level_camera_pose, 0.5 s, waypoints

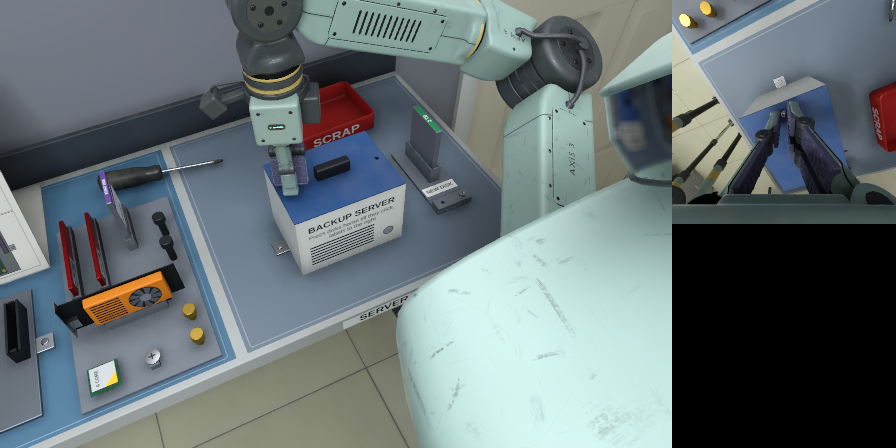R -80 476 478, 0 100 0, -4 0 100, 8. Camera 611, -3 77 64, 100 4 0
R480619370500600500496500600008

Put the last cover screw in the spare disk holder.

R479619369500600500540500592023
